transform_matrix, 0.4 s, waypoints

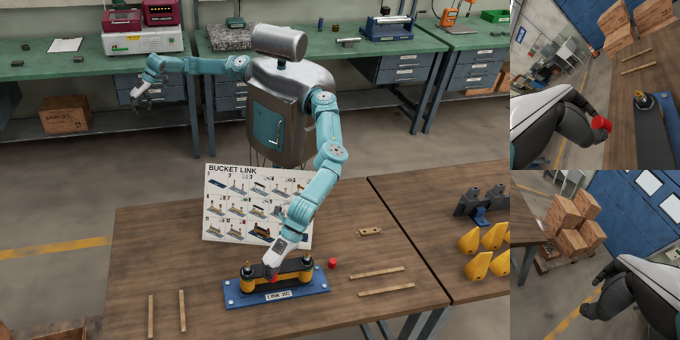R 521 -423 272, 0 0 -100, 99 -14 0, 26, tips 15 19 124, 15 75 125, 6 44 74. L 640 562 180, 0 0 -100, -99 -14 0, 12, tips 15 -27 124, 15 -63 125, 7 -45 63. Base. Camera 1148 1029 1118, -53 -58 -62, -75 67 2
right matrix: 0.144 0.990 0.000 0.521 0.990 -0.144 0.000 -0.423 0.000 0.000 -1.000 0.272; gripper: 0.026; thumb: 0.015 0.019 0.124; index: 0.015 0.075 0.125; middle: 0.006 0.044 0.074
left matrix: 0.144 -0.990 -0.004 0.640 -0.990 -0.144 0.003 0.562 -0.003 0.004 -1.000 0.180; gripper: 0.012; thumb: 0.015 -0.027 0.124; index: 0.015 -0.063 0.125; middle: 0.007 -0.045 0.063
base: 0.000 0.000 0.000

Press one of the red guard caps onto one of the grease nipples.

right matrix: 0.144 0.990 0.000 0.521 0.990 -0.144 0.001 -0.423 0.001 0.000 -1.000 0.272
left matrix: 0.057 -0.998 -0.002 0.659 -0.998 -0.057 -0.002 0.502 0.002 0.002 -1.000 0.204; gripper: 0.000; thumb: 0.019 -0.048 0.118; index: 0.018 -0.043 0.118; middle: 0.007 -0.044 0.063
